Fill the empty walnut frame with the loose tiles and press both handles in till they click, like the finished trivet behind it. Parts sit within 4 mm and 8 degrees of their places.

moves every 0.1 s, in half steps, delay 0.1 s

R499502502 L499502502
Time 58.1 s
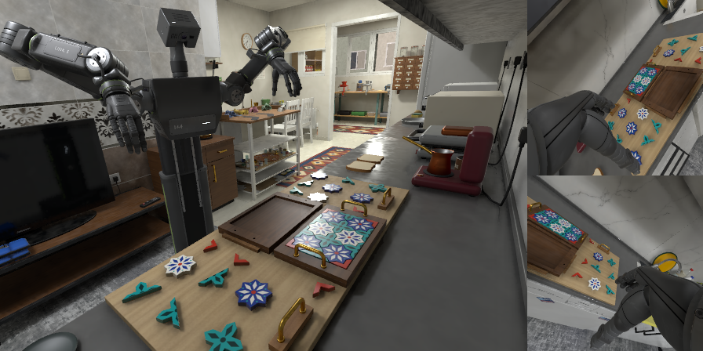C520 R423532404500600500558500418080t513490603i518589604m503590605r489590602l476588586e340472447 L515512486500600500442500582081t513510603i518411604m503410605r489410602l476412586e516463580

B503498503
B511492510
B522484519
B533476528
B542470536
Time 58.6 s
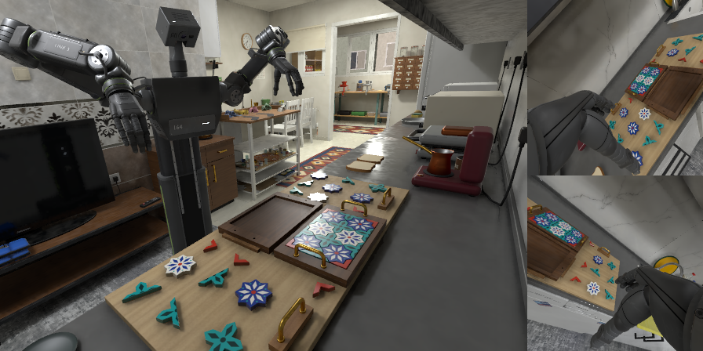C520 R428532399500600499561500420080t513490603i518589604m503590605r489590602l476588586e342472439 L517511484500600500439500580081t513510603i518411604m503410605r489410602l476412586e515463577

B549466541
R501504496 B552464544
B553463546
B552465545
B548467541
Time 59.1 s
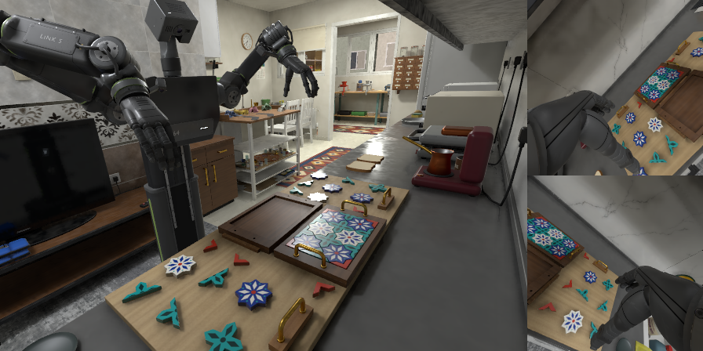C520 R452533369500600500572500431080t513490603i518589604m503590605r489590602l476588586e360472400 L527512468500600500428500569081t513510603i518411604m503410605r489410602l476412586e511463562

B541472535
B532477528
B521485519
B510493509
hold
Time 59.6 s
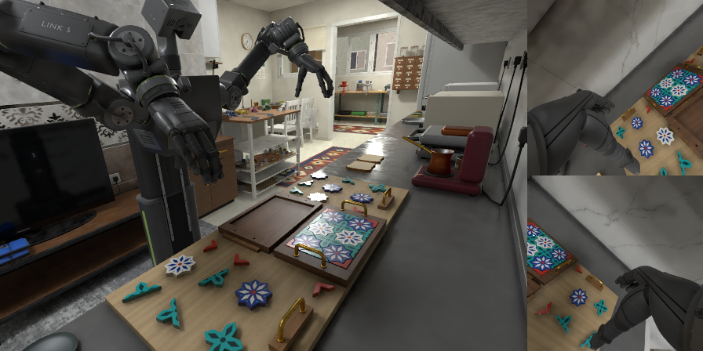C520 R471533353500600501579501439080t513490603i518589604m503590605r489590602l476588586e377472372 L535512459500600501421499561081t513510603i518411604m503410605r489410602l476412586e508463551

hold
hold
hold
hold
hold
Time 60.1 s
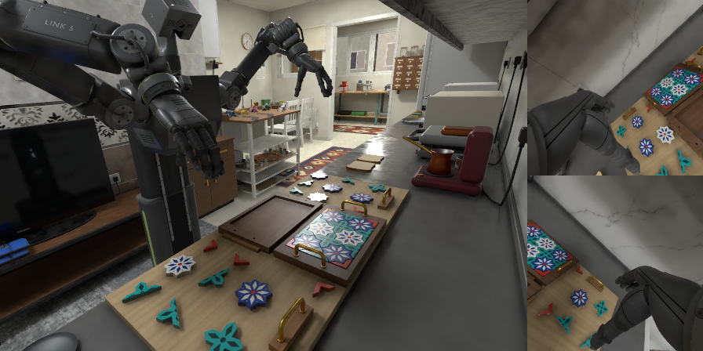C520 R471532355500600500579500439080t513490603i518589604m503590605r489590602l476588586e379472371 L535512460500600500421500561081t513510603i518411604m503410605r489410602l476412586e509463550

hold
hold
hold
hold
hold
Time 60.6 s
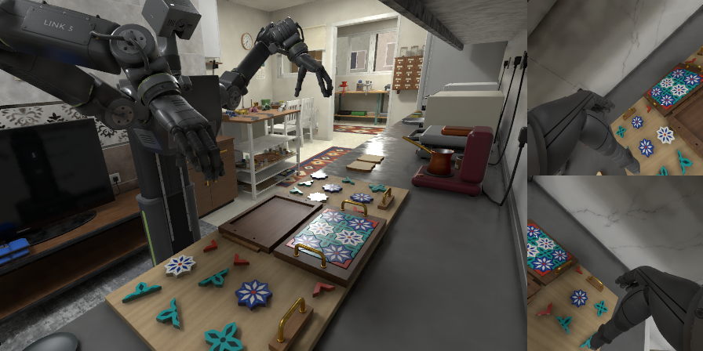C520 R471532355500600500579500439080t513490603i518589604m503590605r489590602l476588586e378472371 L535512460500600500421500561081t513510603i518411604m503410605r489410602l476412586e509463550

hold
L504500507498498501500
L518496520494492502500
L534494534490484501500e493514529
L553492552486476502500e490522542
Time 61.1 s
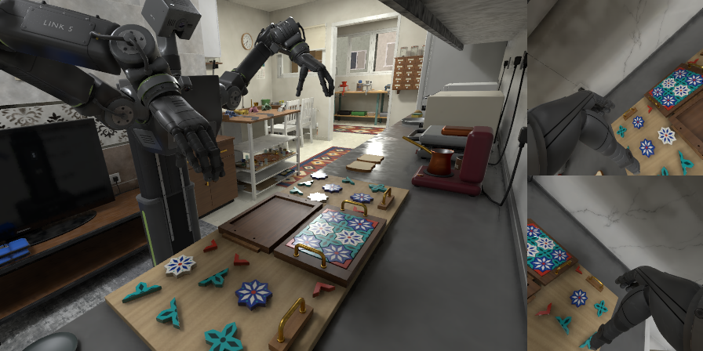C520 R471532354500600500579500439080t513490603i518589604m503590605r489590602l476588586e378472371 L537511461499600498420500559081t513510603i518411604m503410605r489410602l476412586e509464551

L568496569483468505500e487532553
L580500584477462508500e490550563
L588512597474458511500e491566569
L590528605471456514500e494580570
L587550603470456518500e499596566
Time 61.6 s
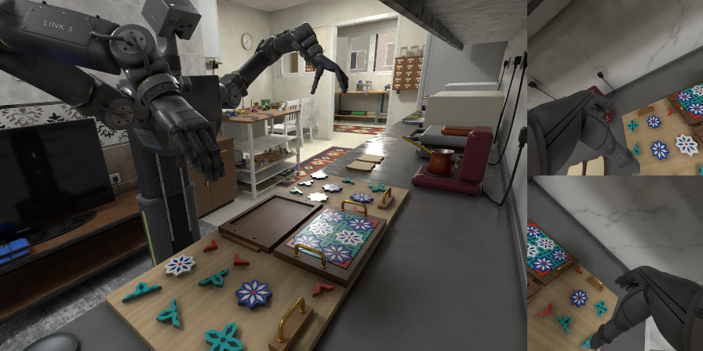C520 R471532354500600500579500439080t513490603i518589604m503590605r489590602l476588586e378473371 L553511477496598482407503537081t513510603i518411604m503410605r489410602l476412586e507473563

L582574592469458523500e507610556
L573600572468462527500e517620539
L561622542471468530500e527630522
L544640503474476534500e541632499
L526650458480486534500e555636473
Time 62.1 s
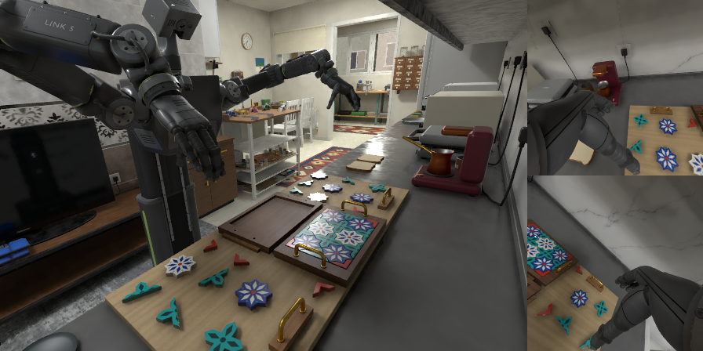C520 R471532355500600500579500439080t513490603i518589604m503590605r489590602l476588586e379473371 L570529492486589456401489510081t513510603i518411604m503410605r489410602l476412586e509498575

L506652414486496533500e568632443
L488644377493506529500e575614416
L472626346500516523500e578588395
L455606330508524514500e580558373
L444586327516528504500e576526364
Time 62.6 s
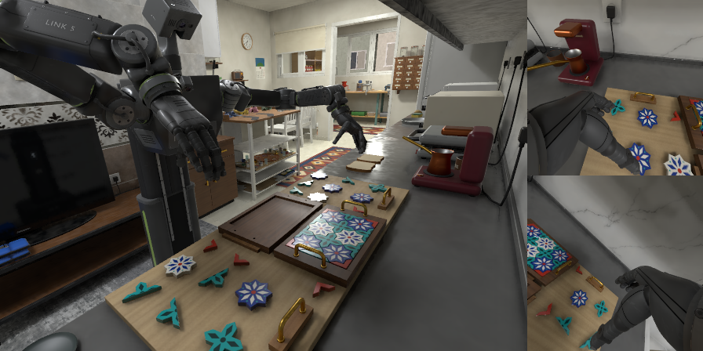C520 R471532355500600500579500439080t513490603i518589604m503590605r489590602l476588586e379472371 L569559470466580450406468513081t513510603i518411604m503410605r489410602l476412586e522524563

L439568334523530492500e568502358
L444550349526530483500e558476359
L451536370528530474500e546456362
L466522395529526468500e534442369
L480510418530524463500e521432385
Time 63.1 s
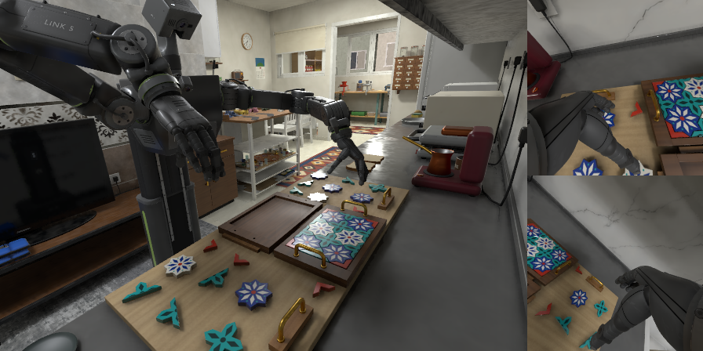C520 R471532354500600500579500439080t513490603i518589604m503590605r489590602l476588586e378472371 L558573437464589473408471528081t513510603i518411604m503410605r489410602l476412586e536525533

L496500439527518460500e513430399
L507492457525514460500e502428415
L517486471521510461500e497432433
L520482480516508467500e494444446
L519482487512506474500e493456458
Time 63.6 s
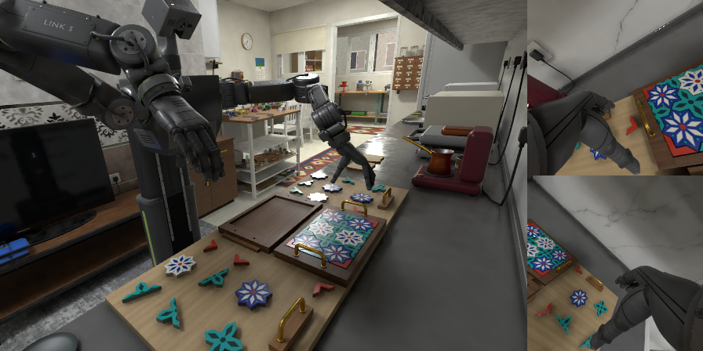C520 R471533354500600500579500439080t513490603i518589604m503590605r489590602l476588586e378472371 L559572426489599495407492536081t513510603i518411604m503410605r489410602l476412586e539511512

L515486494509504481500e494470470
Le496480485
L502498501
hold
hold
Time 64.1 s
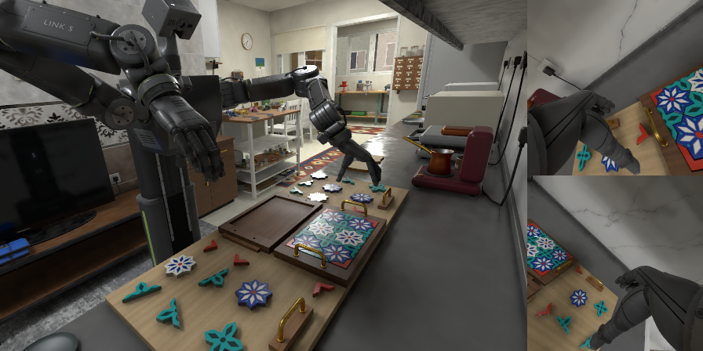C520 R471532354500600500579500439080t513490603i518589604m503590605r489590602l476588586e378472371 L562570424500600500407500538081t513510603i518411604m503410605r489410602l476412586e538504506

hold
hold
hold
L497502503
L497502505
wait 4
R493502498
R476502481498504499500
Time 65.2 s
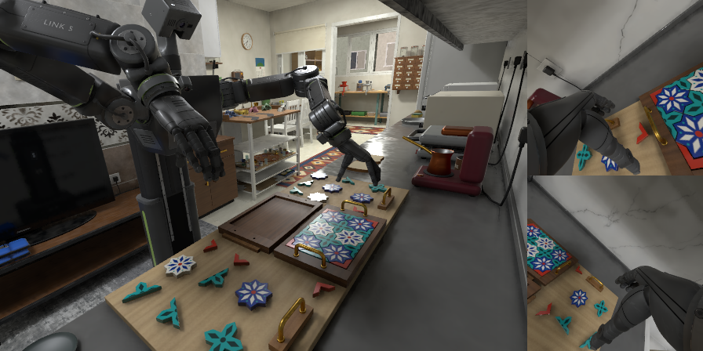C520 R471532354500600500579500439080t513490603i518589604m503590605r489590602l476588586e378472371 L562570425500600500407500538081t513510603i518411604m503410605r489410602l476412586e538504507

R452504461498508499500
R424512441498512499500e432544499
R405526430499512498500e418562501
R398550434501508498500
R406576450506502498500 L498502501
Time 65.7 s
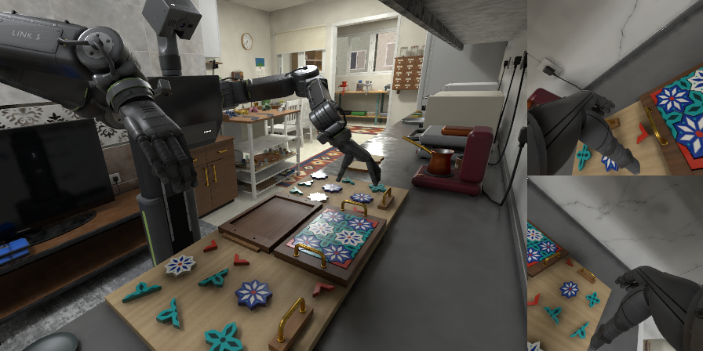C520 R460534345501600499575499434080t513490603i518589604m503590605r489590602l476588586e367480371 L562570425500600500407500538081t513510603i518411604m503410605r489410602l476412586e538504507

R434602478510492499500e437644490
R476618512512480499500e471658483
R525622547512464499500e508666475
R569614581508450500500e548664471
R602594603504440499500e581652468
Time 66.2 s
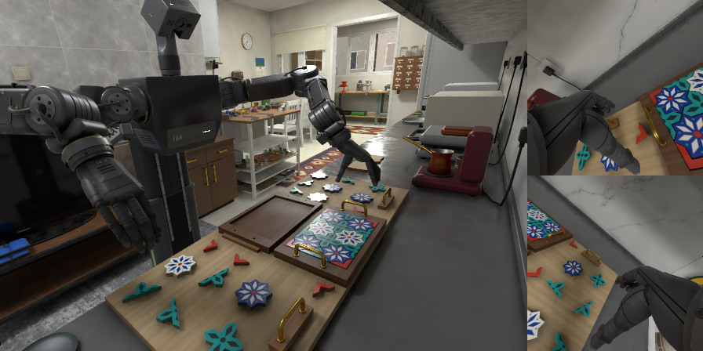C520 R449555341503600507581502441080t513490603i518589604m503590605r489590602l476588586e355510369 L562570424500600500407500538081t513510603i518411604m503410605r489410602l476412586e538505506

R620568617496434499500e603622468
R621542619489436499500e617588471
R606524613487440499500e609556475
R583510594487452497500e590532482
R555504568489466499500e567516488
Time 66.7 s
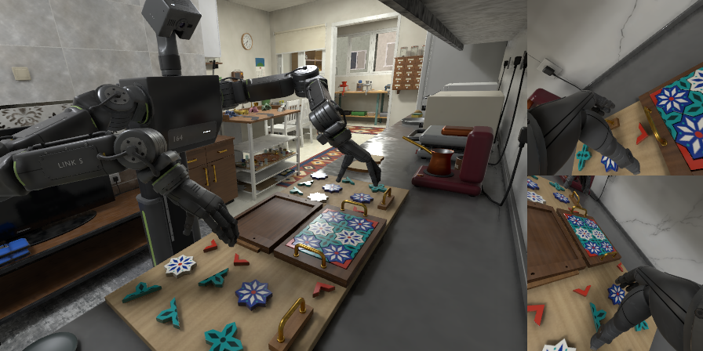C520 R473569364500600505599501483080t513490603i518589604m503590605r489590602l476588586e375536363 L562570424500600500407500538081t513510603i518411604m503410605r489410602l476412586e538505507

R529500538493480498500
R510500516
hold
hold
hold
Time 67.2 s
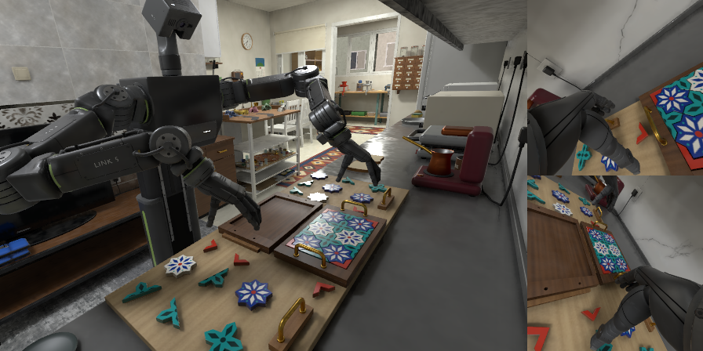C520 R480570373500600500600500499080t513490603i518589604m503590605r489590602l476588586e384538361 L562570424500600500407500538081t513510603i518411604m503410605r489410602l476412586e538504507

hold
hold
R497502503
hold
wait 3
Ri499500500m500494500r500499500
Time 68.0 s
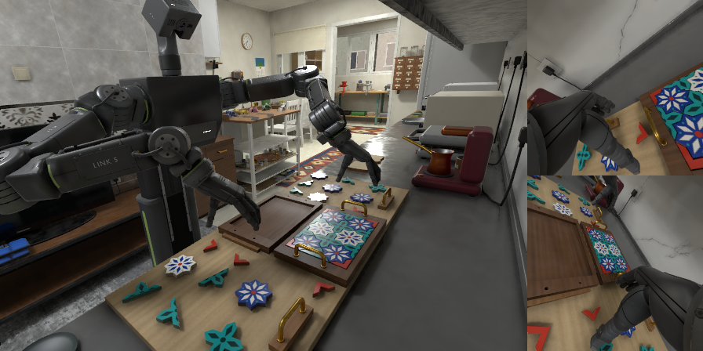C520 R480570373500600500600500499080t513490603i518589604m503590605r489590602l476588586e383538361 L562570424500600500407500538081t513510603i518411604m503410605r489410602l476412586e538504507

Ri498500500m500472495r500483501l501493503
Ri496500500m501453477r501456489l503469505
Ri496500500m502457464r502447464l506449488
Rm502477467r502465456l505455464
Rm501493481r501487469l505478461
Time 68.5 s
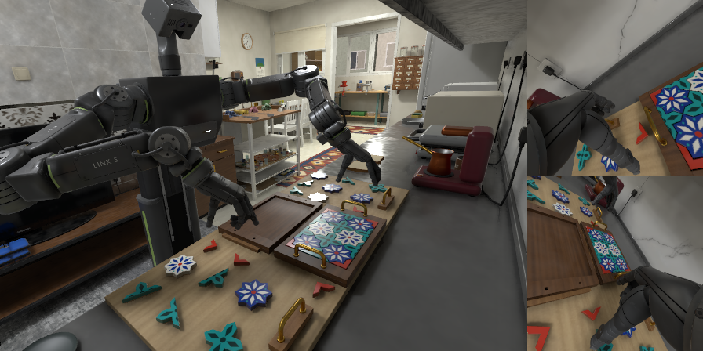C520 R480570373500600500600500499062t513490603i514589604m505540577r491538580l479543584e383538361 L562570424500600500407500538081t513510603i518411604m503410605r489410602l476412586e538504507

Rm500498493
Rm500499495r500500498
Rr500500498l500500498
Rl500500499 Li499500500m500506500r500501500
Rr500500498 Li498500500m500528495r500517501l501507503
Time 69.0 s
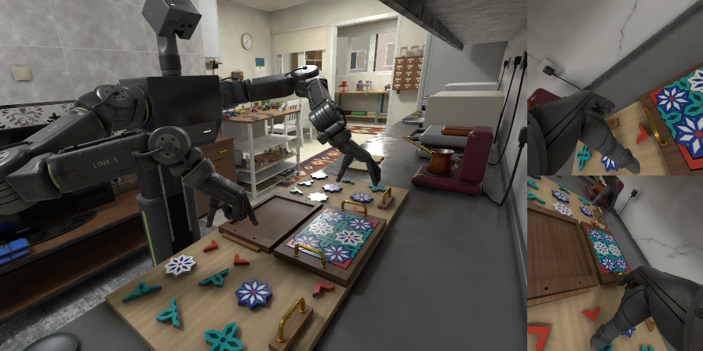C520 R480570373500600500600500499060t513489603i513588604m505536563r491533558l482533551e383538361 L562570424500600500407500538081t513510603i518411604m503411605r489410602l476412586e538504507

Li496500500m501547477r501544490l503531505
Rr500500499 Li496500500m502543464r502553464l506551488
Rr500500499 Lm503523467r502536457l505545464
Ll505522461
Lm500502494
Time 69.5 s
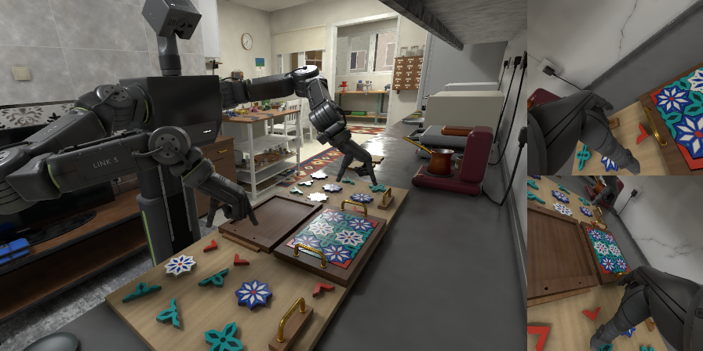C520 R480570373500600500600500499060t513489603i513588604m505536562r491533557l482533550e383538361 L562570424500600500407500538061t513510603i513412604m505463569r491467565l483467565e538504507

Rr500501499 Lm500501495
R499504502t500503501i500497501 L499502502t500498501i500503501r500500496l500500498
R499514502t500508501i500492501 L499514502t500492501i500508501l500500499
R499530502t500511501i500488501 L499530502t500489501i500512501
R499558502t500512501i500490500 L499558502t500488501i500510500
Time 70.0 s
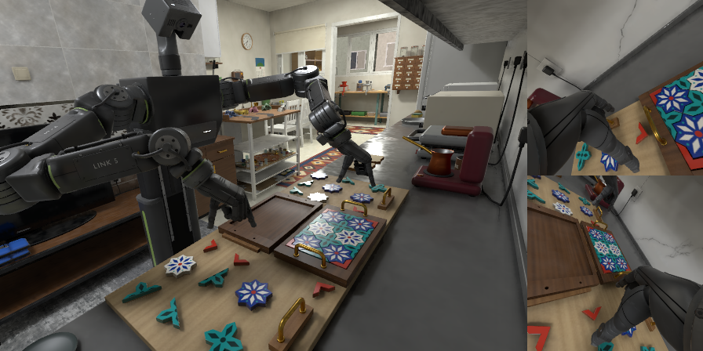C520 R480571373500600500600500499051t513495605i513581606m505536562r492534556l482533550e383538361 L562571424500600500407500538053t513507604i513419606m505464562r492467556l482467550e538505507

R501580502498500501500t500511500 L499580502499500498500
R500578500t500511500i500494499 L499578502i500507499e500532484
R500558500t500510500i500490500 L499560502t500497498i500510499
R499532502t500510500i500489500 L497532503t500493499i500511500
Rt500509500i500488500 L497514503t500490500i500512500
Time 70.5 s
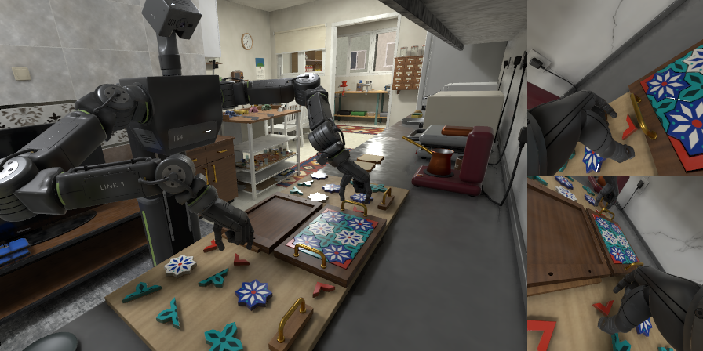C520 R480585372500600500600500499027t513511605i513567606m505536562r492534556l482533550e383543363 L562585424500600500407500538033t513495605i513434605m505464562r492467556l482467550e538511504

Rt500509500i500494500 Lt500489500i500510500
Rt500505500i500494500 Lt500489500i500505500
Rt500504500i500496500 Lt500490500i500503500
Rt500502499i500496499 Lt500498499i500505499m500500499r500499499l500500499
Rt500505499i500494499m500500498r500500498l500500498 Lt500501500i500501500m500499500
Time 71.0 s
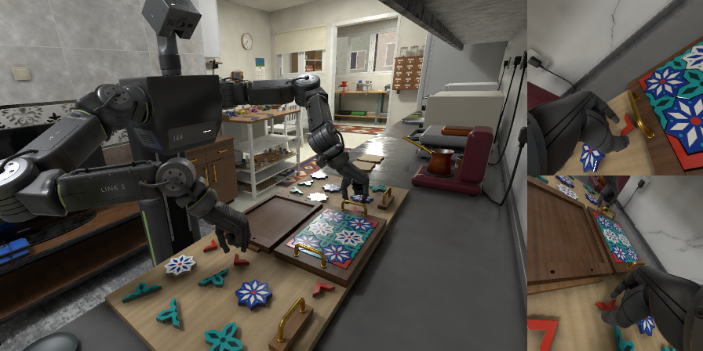C520 R480586373500600500600500499012t513521605i513556606m505536562r492534556l482533550e382543363 L562586424500600500407500538013t513479605i513444605m505464562r492467556l482467550e538512504

R499502502t499502500i499499500m500501500r500500499l500500499 Lt499500500
R498508501r500500501 Lt500495499i500502499m500500499r500500499
R496516501r500500501l500500501 Lt500497500i500499500m500500501r500500501l500500501
R498522501i500501500m500500501 Lt500498500i500502500m500501500r500501500
R499522502 Lt500498500i500503500m500500499r500500499l500500499
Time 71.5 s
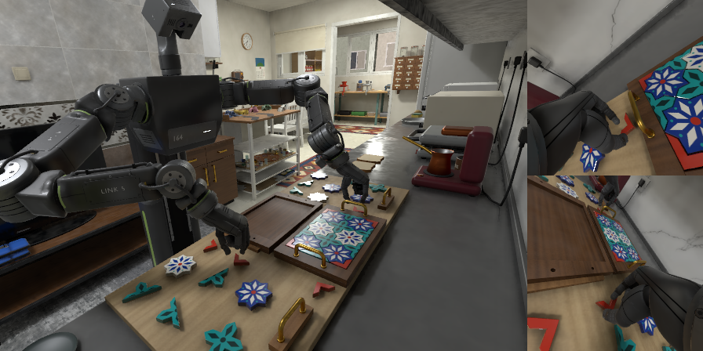C520 R480587373500600499600500499010t512524605i512555606m505537562r492534556l482533550e382543364 L562586424500600500407500538010t513477604i513446605m505463562r492466555l482467550e538512504

R499520502 Lt500499500i500501500m499500500r499500500l501500500
R499516502500502500500 Li500498500m500500501r500500501
Lm500500501r500500501l500500501
R499506502
hold
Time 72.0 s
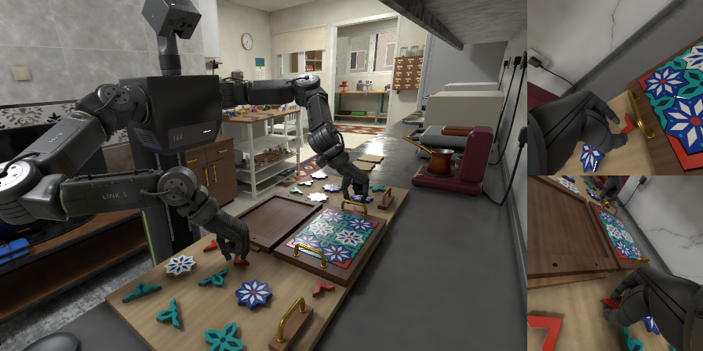C520 R480590373500600500600500498010t512524605i513555605m505537562r492534556l482533550e382545364 L562586424500600500407500538009t513476604i513446605m505464562r492466556l482467550e538512504

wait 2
R498502501t500504500i500496500
R500504500502498499500t500506500i500494500
Rt500506500
Rt501506500i501494500
Rt501505500i501494500
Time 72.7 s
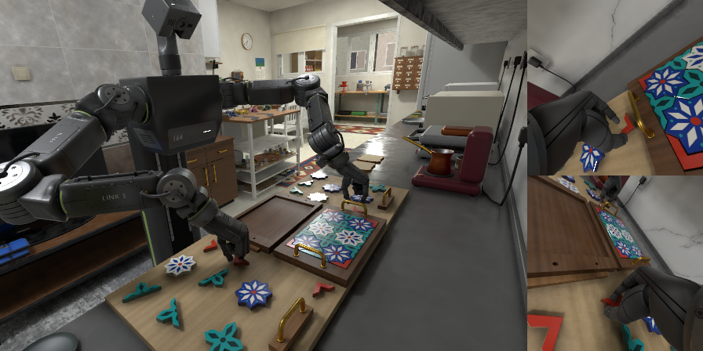C520 R480591372500600501600500499002t512528605i513550606m505537562r492534556l482533550e382545364 L562586424500600500407500538009t513476604i513446605m505464562r492466556l482467550e538512504

Rt500502499i500497499
Rt501505498i501495498m500500499r500500499l501500499
Rm500500497r500500498l501500498
R499502502t500507498i501494498r500500497
R499500502m500500497l500500498
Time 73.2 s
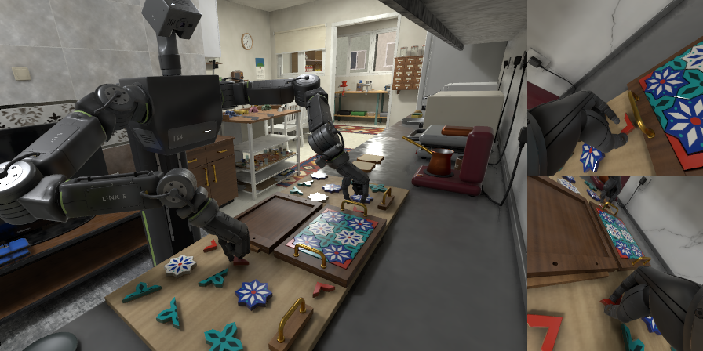C520 R480591372500600501600500499000t513530605i514548606m505537561r492534555l482533549e382545364 L562586424500600500407500538009t513476604i513446605m505464562r492466556l482467550e538512504

R499494502
R499486504498498501500
R507478511498490501500t501506499m500500499r500501499l500501499
R516474521500476500500
R530470535500458500500
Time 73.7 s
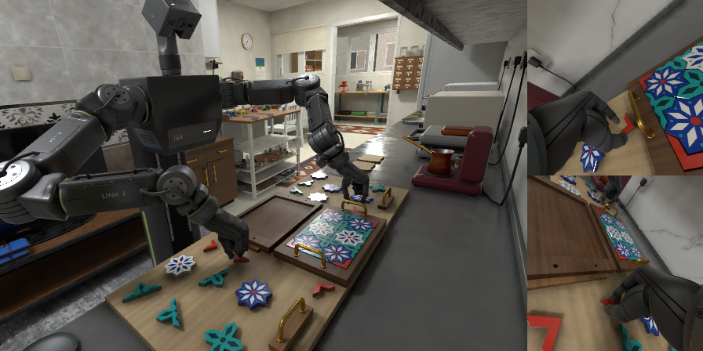C520 R480589373500600500600500501000t512530605i513548606m505537558r492534552l482533547e383544364 L562586424500600500407500538009t513476604i513446605m505464562r492466556l482467550e538512504

R540470551500440500500
R552478565500424500500
R558488571502416499500
R558494570502416499500
R552496565500422500500
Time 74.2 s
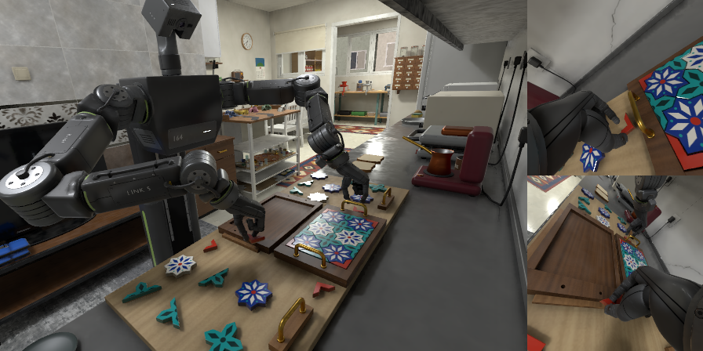C520 R489584383499600500590501544000t512530605i513548606m505537558r492534552l482534546e396546363 L562586424500600500407500538009t513476604i513446605m505464562r492466556l482467550e538512504

R540500551499438498500
R529504538499454498500e564494508
R516504523499474498500e538490502
hold
hold
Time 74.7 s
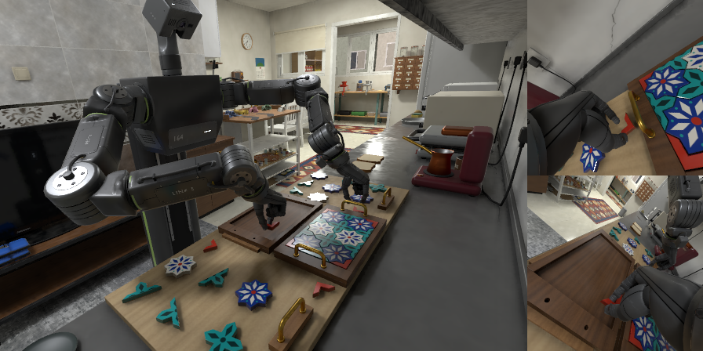C520 R498584394500600500562500578000t512530605i513548606m505537558r492534552l482534546e412547365 L562586425500600500407500538009t513476604i513446605m505464562r492466556l482467550e538512504

hold
R498508501502508501500 L500508500
R499514498505512503500 L500514500
R501520498502512501500 L500520500499500502500
R502522499 L498522501
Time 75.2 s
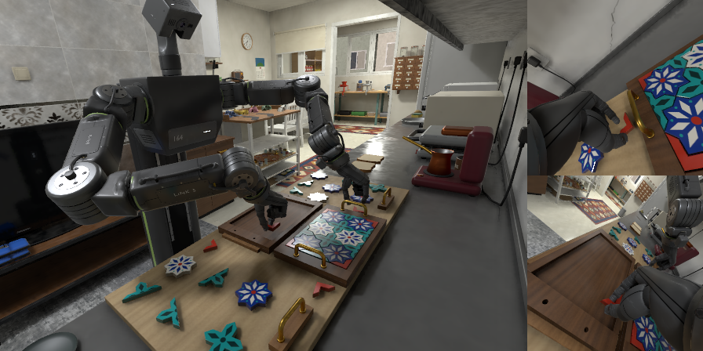C520 R499585394499600502564499576000t512530605i513548606m505537558r492534552l482534546e413547365 L562587424500600500407500538009t513476604i513446605m505464562r492466556l482467550e538513503

R499520502500502500500 L498520501
R499516502 L498516501
R498510501 L499510502
L499506502
hold
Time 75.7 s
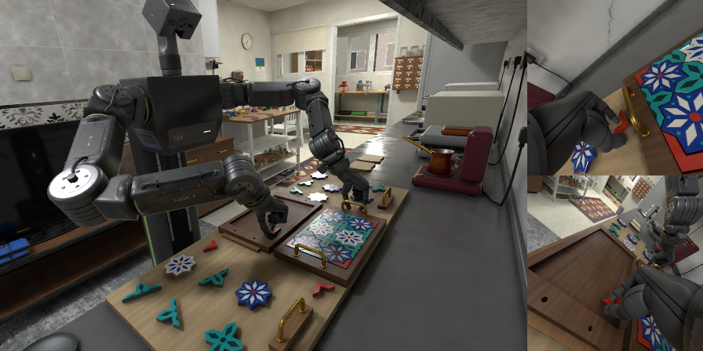C520 R499588394499600502566499575000t512530605i513548606m505537558r492534552l482534546e412549366 L562590424499600500407499538009t513476604i513446605m505464562r492466556l482467550e538515503

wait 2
R499502502t501503499i501497499 L498502501501500498500t500496500i500504500
R499504504498500501500t499500500i500499500 L498504501
Rt500499500i500501500 Lt500496500i500504500
Rt500498500i500502500 L498504501t500496500i500504500
Rt500498500i499503500 Li500504500
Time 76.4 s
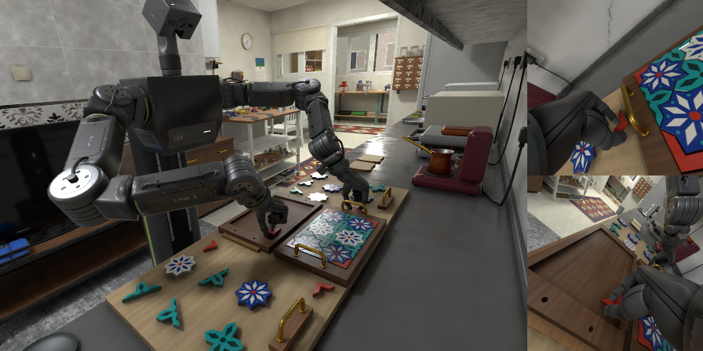C520 R499589394499600501566500575001t512529605i513549606m505537558r492534552l482534546e412549366 L562591424500600500407500538004t513473604i513449605m505464562r492466556l482467550e538516502

R501500502496500501500t500497500i499503500 Lt499496500i500504500
R503498505479500516500t500494500i499505500m500500502r500500501l500500501e538468494 Lt500499500i500501500
R504494509461500533500t501496499r500500502l500499502e572436491 Lt500497499i500504499m500500498r500500498l500500498
R502494501456500538500e578422492 Li501504498
R500494492463500531500m500500502r500500502l501499502e565428495 L499500502t501495498i501506498m500500497r500500497l501500498
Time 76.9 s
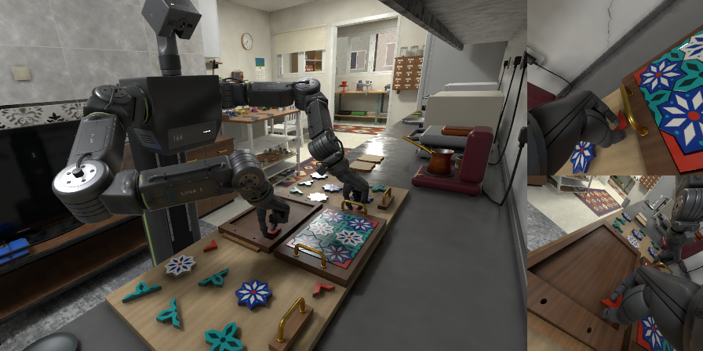C520 R499588394491599492565512575009t512524605i513554606m505537560r492534553l482534547e417545365 L562591424500600500407500538001t513471605i513451606m505463562r492466555l482467550e538516502

R495498483478500518500l500500501e534448495 L499492502l501499498
R493500475r500500501l500500501e513466494 L494482502m500500498
R491500473m500500501l500500501e500474492 L488466503500506500500t500495499m500500498r500499499
R491500475e496482493 L479454506500516500500r500499499l500500499
R491500480e494480491 L466446511500530500500
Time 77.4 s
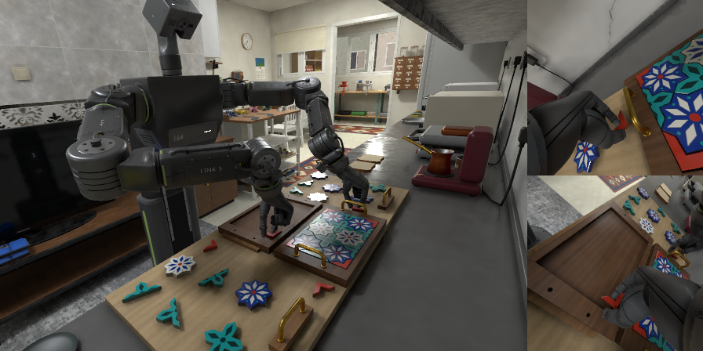C520 R498587390476594475562534571010t513523604i513555606m505537562r492534555l482533549e425534364 L561588424500600500408500538000t513471604i513452605m505463558r492466552l482466547e538514503

R491500488e494482493 L452446515500544500500
R493496498e498478494 L441448518500554500500
R495490505e501478496 L435456519500562500500
R498478507i500498499e505466495 L431476522500564500500
R497468505e502458493 L429496523500566500500
